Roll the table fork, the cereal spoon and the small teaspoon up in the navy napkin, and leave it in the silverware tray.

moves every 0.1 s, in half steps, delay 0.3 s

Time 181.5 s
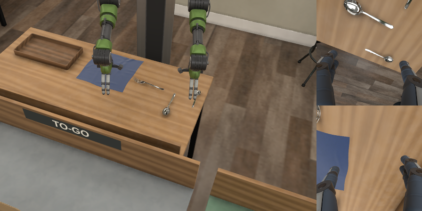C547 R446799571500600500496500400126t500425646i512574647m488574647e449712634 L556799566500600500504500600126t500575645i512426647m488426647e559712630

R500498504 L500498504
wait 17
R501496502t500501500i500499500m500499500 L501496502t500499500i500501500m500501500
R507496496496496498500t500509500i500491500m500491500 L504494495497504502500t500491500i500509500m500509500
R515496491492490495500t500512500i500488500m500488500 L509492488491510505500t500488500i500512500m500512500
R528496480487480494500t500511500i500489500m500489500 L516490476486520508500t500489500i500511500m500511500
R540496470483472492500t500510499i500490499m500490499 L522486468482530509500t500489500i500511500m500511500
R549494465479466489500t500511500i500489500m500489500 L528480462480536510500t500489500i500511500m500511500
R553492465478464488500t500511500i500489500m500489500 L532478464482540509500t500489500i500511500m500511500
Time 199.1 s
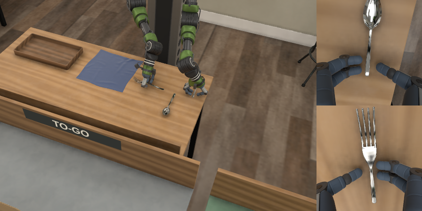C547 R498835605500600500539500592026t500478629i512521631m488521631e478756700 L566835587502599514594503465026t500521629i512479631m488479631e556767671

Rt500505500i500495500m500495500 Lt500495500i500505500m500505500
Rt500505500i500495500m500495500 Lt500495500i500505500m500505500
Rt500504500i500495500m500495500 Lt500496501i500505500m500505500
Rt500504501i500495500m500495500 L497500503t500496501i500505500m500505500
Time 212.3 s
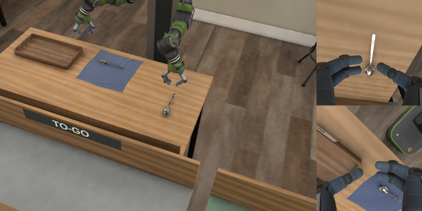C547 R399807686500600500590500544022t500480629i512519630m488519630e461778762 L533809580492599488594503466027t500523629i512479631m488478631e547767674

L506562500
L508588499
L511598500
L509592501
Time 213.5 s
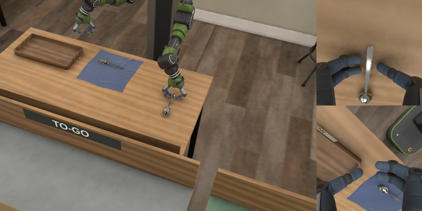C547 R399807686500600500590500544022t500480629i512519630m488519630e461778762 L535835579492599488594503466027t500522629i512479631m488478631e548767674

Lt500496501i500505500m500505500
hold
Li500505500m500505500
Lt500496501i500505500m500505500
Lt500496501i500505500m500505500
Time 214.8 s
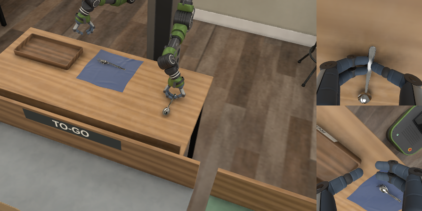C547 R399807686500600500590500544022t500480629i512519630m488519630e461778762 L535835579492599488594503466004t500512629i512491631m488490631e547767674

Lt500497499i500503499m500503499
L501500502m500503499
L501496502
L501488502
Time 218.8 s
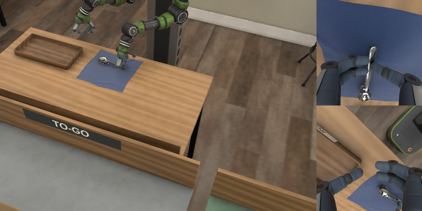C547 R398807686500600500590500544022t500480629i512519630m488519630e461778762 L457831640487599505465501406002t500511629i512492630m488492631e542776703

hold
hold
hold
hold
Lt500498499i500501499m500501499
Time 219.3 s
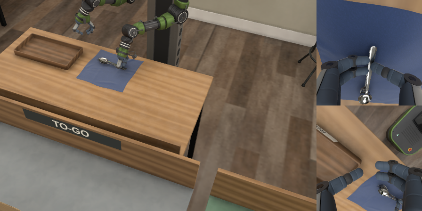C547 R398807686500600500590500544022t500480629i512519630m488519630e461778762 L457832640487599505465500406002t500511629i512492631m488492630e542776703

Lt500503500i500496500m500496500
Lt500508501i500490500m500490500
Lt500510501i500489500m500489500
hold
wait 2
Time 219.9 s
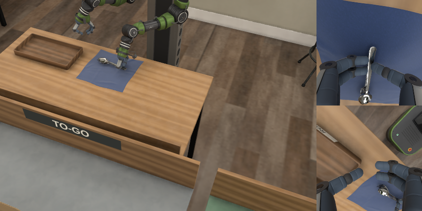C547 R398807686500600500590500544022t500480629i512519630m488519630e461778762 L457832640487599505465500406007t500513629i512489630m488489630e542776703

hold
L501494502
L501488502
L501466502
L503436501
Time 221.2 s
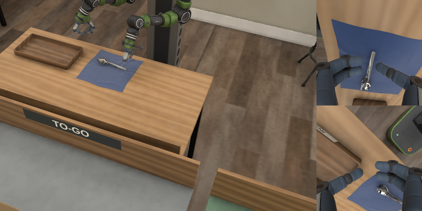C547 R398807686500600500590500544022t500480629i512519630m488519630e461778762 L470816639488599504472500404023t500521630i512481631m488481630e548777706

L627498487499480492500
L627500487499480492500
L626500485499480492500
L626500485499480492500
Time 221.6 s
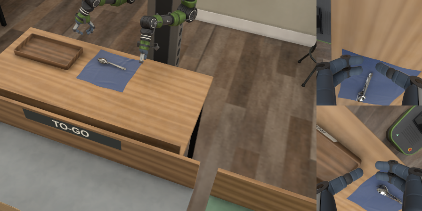C547 R399807686500600500590500544022t500480629i512519630m488519630e461778762 L492816636492600502484501401023t500521630i512481631m488481630e558778713

L624498486499480492500
L622500487500480494500
L608500489498484494500
L583500492498488494500
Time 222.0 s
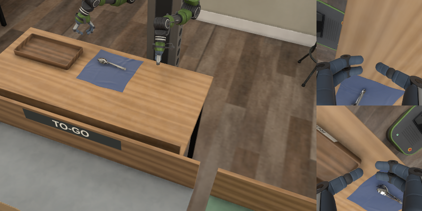C547 R399807686500600500590500544022t500480629i512519630m488519630e461778762 L515816633496600501497501400023t500521630i512481631m488481630e564778721

L552498496498492496500
L525498498
hold
L500500500499500498500
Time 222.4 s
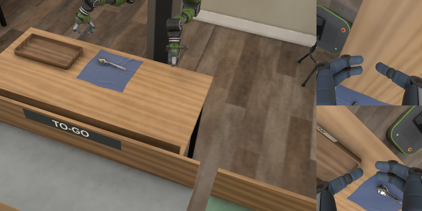C547 R399807686500600500590500544022t500480629i512519630m488519630e461778762 L535816631499600500507500400023t500521630i512481631m488481630e565778727

hold
hold
L501498502
B501497500
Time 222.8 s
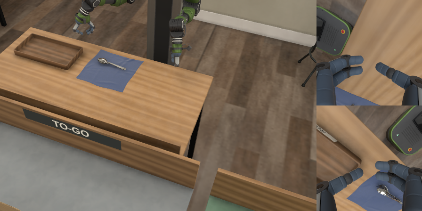C547 R399807686500600500590500544022t500480629i512519630m488519630e461778762 L538816630500600500509500400023t500521630i512481631m488481630e565778728

B502489500
B505476500
B508464500
B511454500
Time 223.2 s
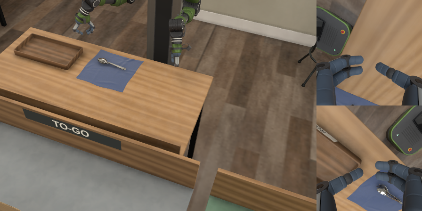C547 R398807686500600500590500544022t500480629i512519630m488519630e461778762 L538816630500600500509500400023t500521630i512481631m488481630e564778728

B512446499
B513440499
B514438500
B514439500
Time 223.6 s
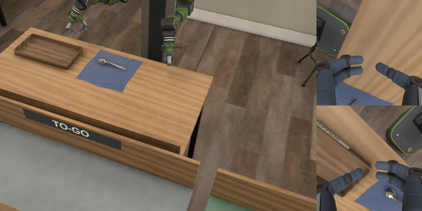C547 R388807688499600500590501544022t500480629i512519630m488519630e447778764 L527816632500600500509500400023t500521630i512481631m488481630e550778730

B513442500
B512447500
B510455500
B508465499
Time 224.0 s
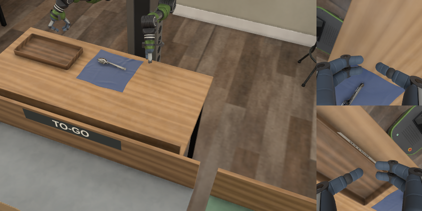C547 R357807693500600500590500544022t500480629i512519630m488519630e420778769 L496816637500600500509500400023t500521630i512481631m488481630e523778734

B506476499
B503488500
hold
hold
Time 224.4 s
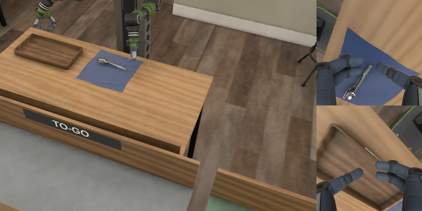C547 R338807697500600500590500544022t500480629i512519630m488519630e399778772 L477816640501600500509500400023t500521630i512481631m488481630e503778738

hold
hold
hold
hold
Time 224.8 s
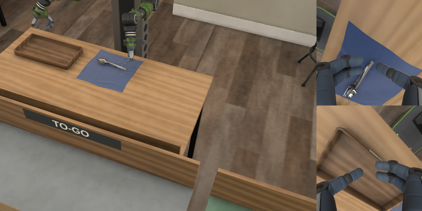C547 R334807697500600500590500544022t500480629i512519630m488519630e396778773 L473816641500600500509500400023t500521630i512481631m488481630e500778738

hold
hold
hold
hold
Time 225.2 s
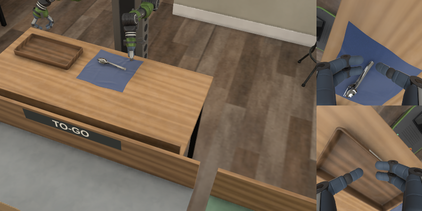C547 R333807697500600500590500544022t500480629i512519630m488519630e396778773 L473816641500600500509500400023t500521630i512481631m488481630e500778738

hold
hold
Lt500504504i500496504m500496504
Lt500518513i500483513m500483513
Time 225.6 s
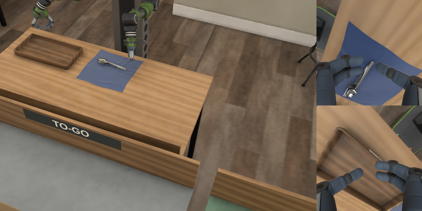C547 R334807697500600500590500544022t500480629i512519630m488519630e396778773 L473816641500600500509500400023t500521630i512481631m488481630e500778738

Lt500537517i500463517m500463517
Lt500544513i500453512m500452512
Lt500537504i500465505m500465505
hold
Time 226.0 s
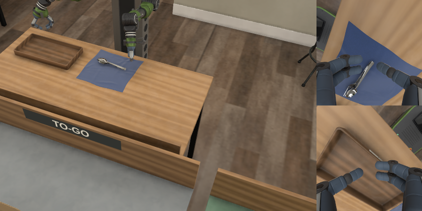C547 R334807697500600500590500544022t500480629i512519630m488519630e396778773 L473816641500600500509500400033t500526634i512476635m488476635e500778738

Lt500510498i500491498m500491498
Li500495499
Li500496499m500496499
Rt500496504i500504504m500504504
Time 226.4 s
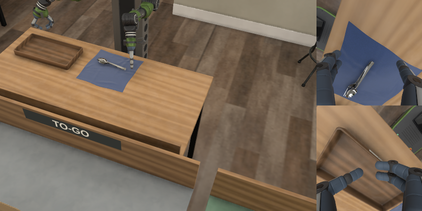C547 R334807697500600500590500544022t500480629i512519630m488519630e396778773 L473816641500600500509500400123t500571646i512431648m488431648e500778738

Rt500482514i500517513m500517513
Rt500462518i500537517m500537517
Rt500455513i500547512m500548512
Rt500463504i500535505m500535505
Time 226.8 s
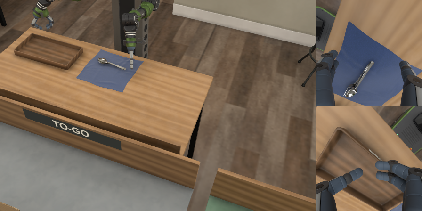C547 R334807697500600500590500544026t500478631i512521633m488521632e396778773 L473816641500600500509500400126t500575645i512426647m488426646e500778738

hold
Rt500490498i500509498m500509498
Ri500505499
Rt500500499i500501499m500501499 Lt500498500i500502500m500502500
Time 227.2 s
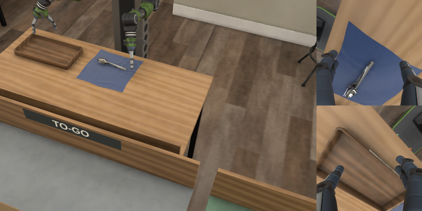C547 R334807697500600500590500544119t500431647i512567648m488567648e396778773 L473816641500600500509500400126t500575645i512426647m488426646e500778738

R513500499500498500500t500511500i500490500m500490500 L502500504t500490500i500510500m500510500
R528504495500494500500t500512500i500489500m500488500 L502500506t500488500i500512500m500512500
R557508487500486500500t500512500i500489500m500489500 L506502508500502500500t500489500i500511500m500511500
R586512482500480500500t500511499i500490499m500490499 L507504512t500489500i500510500m500511500
R607516476500476500500t500511500i500490500m500489500 L509506516500504500500t500489500i500511500m500511500
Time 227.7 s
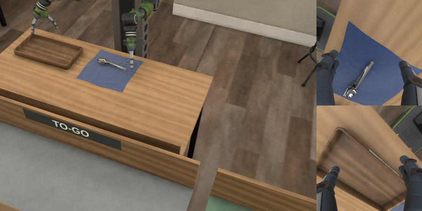C547 R334807697500600500590500544124t500428646i512570647m488570647e396778773 L473816641500600500509500400126t500572646i512429647m488429647e500778738

R619518473500474500500t500511500i500489500m500489500 L509508518500504500500t500489500i500511500m500511500
R620518472499472498500t500512500i500488500m500488500 L510508520500506500500t500489500i500511500m500511500
R620518472499472498500t500512500i500489500m500488500 L510508520t500489500i500511500m500511500
R620520472499472498500t500512500i500489500m500488500 L510508520500504500500t500489500i500511500m500512500
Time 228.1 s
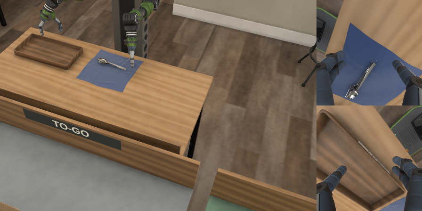C547 R347809694499600500585500553095t500444645i512556647m488555647e398778778 L474817643500600500508500400097t500558646i512443647m488444647e501777740

R620520472499472498500t500512500i500488500m500488500 L510508520500504500500t500489500i500511500m500512500
R620520472499472498500t500512500i500488500m500488500 L510508520500506500500t500489500i500511500m500512500
R620518472499472498500t500512500i500488500m500488500 L508508520t500488500i500512500m500512500
R620518472499472498500t500511500i500488500m500489500 L508510520500506500500t500488500i500512500m500512500
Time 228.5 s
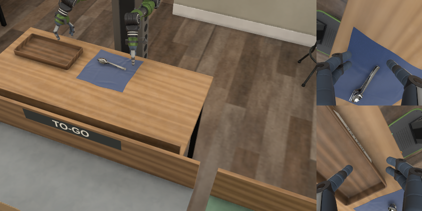C547 R369813689499600500574501567068t500457646i512543647m488541647e396777783 L476818646500600500505500400071t500545646i512456647m488457647e502777744

R620518472499472498500t500503499i500497499m500497499 L509510518500506500500t500498499i500502499m500502499
R620518472499474498500t500501500i500498500m500499500 L510514520500506500500t500494499i500505499m500505499
R620520472499474498500t500502500i500498500m500499500 L510516520t500495500i500505500m500504500
R620520470499472498500t500506499i500495499m500496499 L509524518501504502500t500494499i500505499m500504499
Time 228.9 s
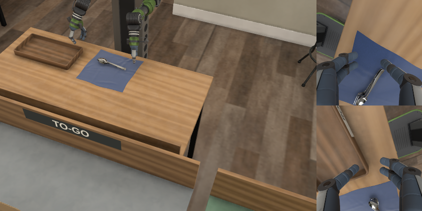C547 R388816684499600500563501578044t500469646i512531647m488530647e392777782 L477820649500600500502500400048t500533646i512468647m488469647e503776748

R618524471501470497500t500501500i500499500m500499500 L509534516503502501500t500492498i500506499m500506499
R592534477501476497500t500501500i500499500m500499500 L504538509t500499500i500501500m500500501
R559546486503486497500t500503500i500497500m500497500 L502534506502500499500t500497500i500502500m500502500
R526546496t500500501i500499500m500501500 L501526502t500503501i500500501m500499501
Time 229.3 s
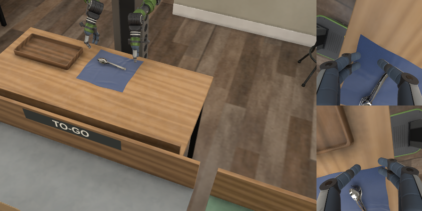C547 R412820678499600500547501588034t500474645i512526647m488526646e392778774 L479823652500600500499500400034t500525645i512475647m488475646e503775752

R508538499t500503499i500497499m500498499 L499518503
R501526502t500499500i500500501m500500501 L498512501
R499518503t500499500i500500501 L499508503
Ri500501501m500500501
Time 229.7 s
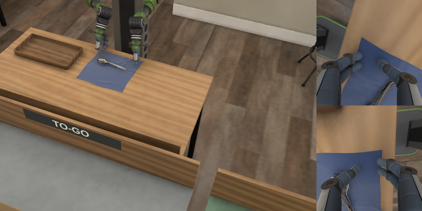C547 R425826675499600501538499593030t500476645i512524646m488524646e394778768 L480829653500600502498502400029t500522645i512477646m488477646e503774753

Lt500501501
Ri500501500 Li500499500
hold
hold
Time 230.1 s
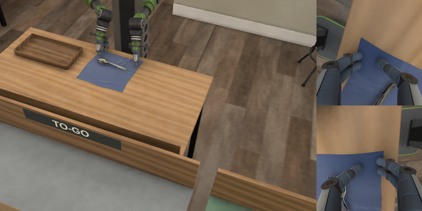C547 R425831675500600501537499593030t500476645i512523647m488523647e394778768 L479831653500600501498501400031t500524645i512477647m488476647e503774753

Rt500504500i500495500m500495500 Lt500496500i500505500m500505500
hold
Rt500504500i500495500m500495500 Lt500495500m500505500
Rt500505500i500495500m500495500 Lt500496500i500505500m500505500
Ri500495500m500495500 Lt500496500i500505500m500505500
Rt500505500i500495500m500495500 L501504502t500496500i500505500m500505500
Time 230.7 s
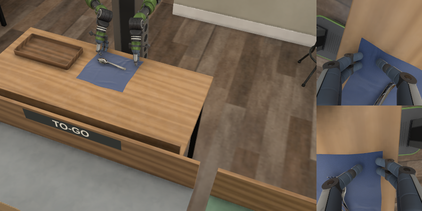C547 R425831675500600501537499593025t500478645i512520647m488521647e394778768 L479831653500600501498501400026t500522645i512479647m488479647e503774753

R499504503t500505500i500495500m500495500 Lt500496500i500505500m500505500
Rt500505500i500495500m500495500 Lt500496500i500505500m500505500
R499504503t500505500i500495500m500495500 Lt500496500i500505500m500505500
Rt500505500i500495500m500495500 Lt500496501i500505500m500505500
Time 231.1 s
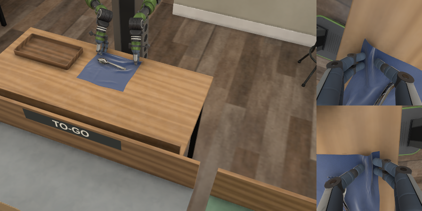C547 R425831675500600501537499593017t500482645i512516647m488516647e394778768 L479831653500600501498501400017t500518645i512484647m488483647e503774753

R499504503502500499500t500505500i500495500m500495500 Lt500496501i500505500m500505500
Rt500505500i500495500m500495500 Lt500496500i500505500m500505500
Rt500505500i500495500m500495500 Lt500495500i500505500m500505500
Rt500506500i500495500m500495500 Lt500495500i500505500m500505500
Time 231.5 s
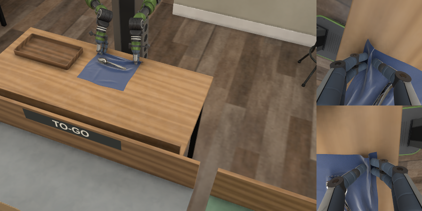C547 R425831675500600501537499593006t500486646i512510647m488510647e394778768 L479831653500600501498501400007t500513645i512490646m488489647e503774753

Rt500506500i500495500m500495500 Li500505500m500505500
Rt500506500m500495500 Lt500500499i500506500m500506500
Rt500504499i500498499m500497499 Lt500495498i500505498m500505498
Rt500510495i500492496m500492496 Lt500488495i500509496m500509496
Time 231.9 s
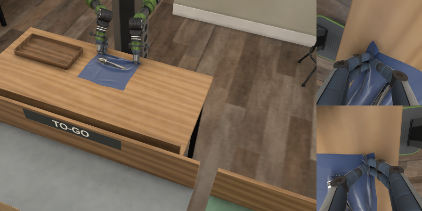C547 R425831675501600501537499593000t500491646i512504647m488505647e394778768 L479831653500600501498501400000t500509646i512494647m488493647e503774753

Rt500516492i500487494m500487494 Lt500482491i500512493m500512493
Rt500520490i500484493m500484493 Lt500482491i500513493m500513493
R500504504m500485493 L501504502
R500500504 L501498502
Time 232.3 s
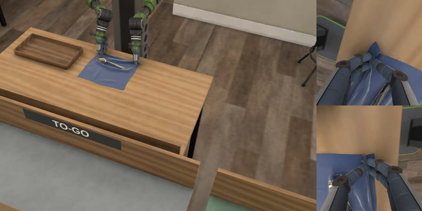C547 R425830675501600501537499593000t500491647i512504647m488504648e394778768 L479831653500600501498501400000t500509646i512496647m488496647e503774753

R498490501 L499490498
R494474496 L497474493
R493462488498500501500 L495460489498502501500
R493462488 L495460487
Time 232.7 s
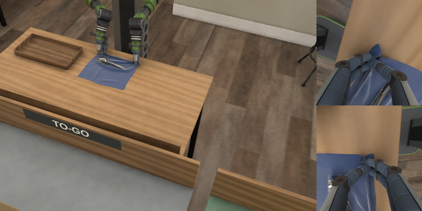C547 R425830675501600501537499593000t500491647i512503647m488503648e394778768 L479831653500600502498502400000t500507645i512496646m488496647e503774753

R494472492 L496472491
R496484495 L498484494
hold
hold
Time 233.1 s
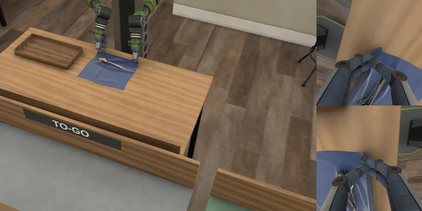C547 R424825673501600501537499593000t500492647i512503648m488503648e394778767 L478825651500600501497501400000t500507645i512496646m488496647e503775752

hold
R495496493 L496496491
R492492480498500501500 L491492478497502499500
R483492457 L479492455497504499500
R475498439 L472498436
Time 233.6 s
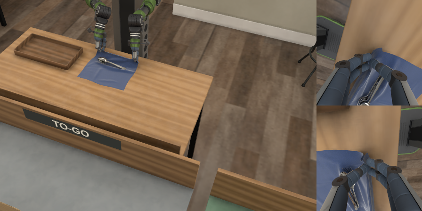C547 R424824672500600501537499593000t500492647i512503648m488503648e395778766 L478824651500600501497501400000t500507645i512496646m488496647e503775750

R470508428 L467508425500504500500
R473520429 L468518427500504500500
R479520448 L475520445
R488516470 L485516469
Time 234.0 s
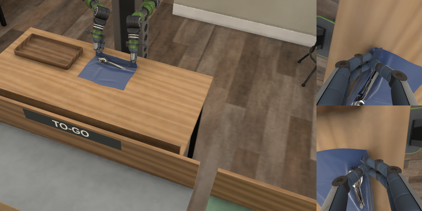C547 R422823667500600500537500593000t500492646i512503648m488503648e396778761 L476823645500600500496500400000t500507645i512496646m488496647e501777743

L494508490
hold
hold
hold
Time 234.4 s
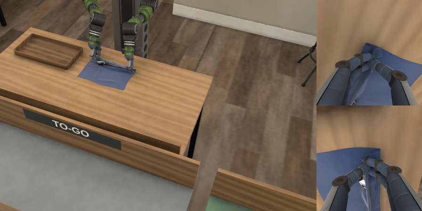C547 R418826655500600501537499593000t500492646i512503648m488503647e398777754 L471826633500600501494501400000t500507645i512496646m488496647e497778732

hold
hold
hold
R499500503
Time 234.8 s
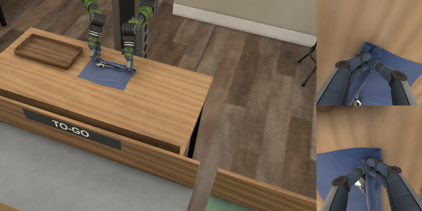C547 R417826655500600500537500593000t500492646i512503648m488503647e398777753 L470827632500600500494500400000t500507645i512496646m488496647e497778732

hold
hold
Rt500516492i500489494m500489494 Lt500487493i500509495m500510495
Rt500501497i500504498m500504498 L501498502t500501498i500495499m500496499
R499498503t500484499i500518500m500520500 Lt500517500i500485500m500481500
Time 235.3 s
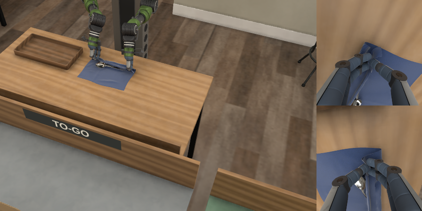C547 R417826655500600500537500593000t500492646i512503648m488503647e398777753 L470827632500600500494500400000t500507645i512496646m488496647e497778732

Rt500481500i500524500m500524500 Lt500521501i500478500m500478500
Rt500477500i500525500m500527500 Lt500522502i500476501m500477501
Rt500487500i500515500m500521499 Li500485500m500487500
Rt500494500m500515499 Lt500505500i500492500
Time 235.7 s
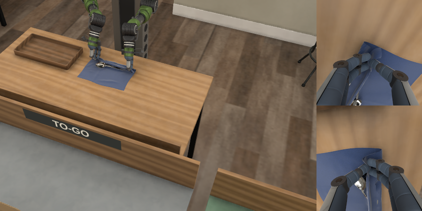C547 R417826655500600500537500593000t500490645i512506646m488507646e398777753 L470827632500600500494500400000t500510644i512493646m488492646e497778732

Ri500502500m500510499
R501498502m500505499 L499496503
R501496502m500501500 L499494503
R501492502m500497501 L499492503
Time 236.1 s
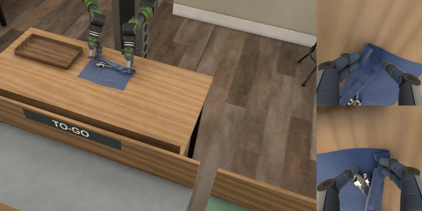C547 R417826655500600500537500593044t500470645i512529647m488532646e398777754 L470827632500600500494500400042t500530646i512472646m488471647e497778732

R500490500m500493501 L501492502
R497482499m500492501 L500484500
R496468495 L499472498
R487464473 L491466478500502500500
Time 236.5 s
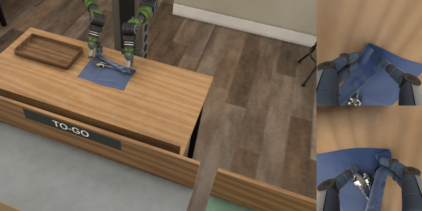C547 R417826655500600500537500593048t500469646i512530647m488538646e398777753 L470826632500600500494500400043t500530645i512470646m488470646e497778732

R474474437 L477472444
R459488405502502499500 L464484411502502499500
R452498388 L456496393504502500500
R451504386504500498500 L457504390504504500500
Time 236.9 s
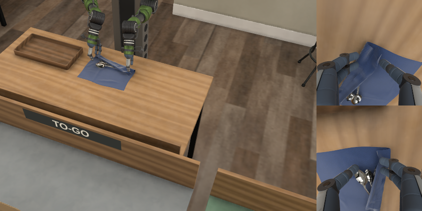C547 R416822653500600500537500593044t500469646i512530647m488530647e399777752 L470822631500600500494500400043t500530645i512470646m488470646e497778730

R451510392 L460512397
R461522416 L468524422500502500500
R476538452 L480540456
R490546480 L491546484
